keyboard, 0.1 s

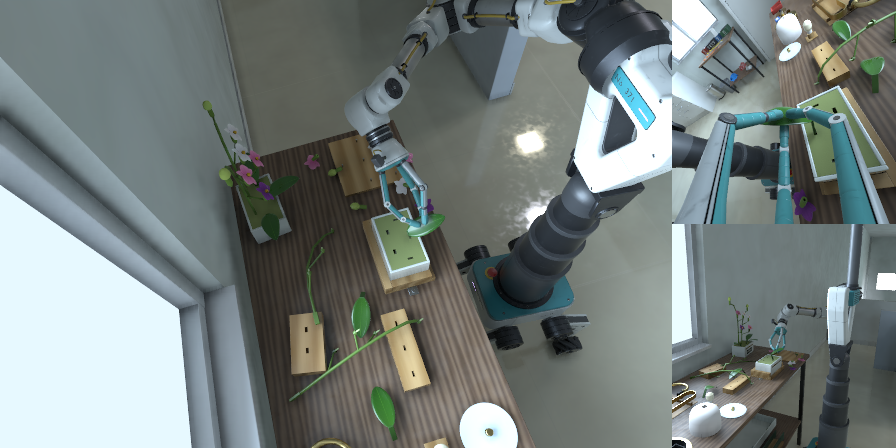R 105 919 484, 40 52 -76, -57 79 24, 9, tips 0 -8 199, 9 5 199, -13 8 200. Base. Camera 1079, -9 88 47, 99 10 0

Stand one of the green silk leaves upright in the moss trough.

> f1 s2 x9 middle 1 0 0
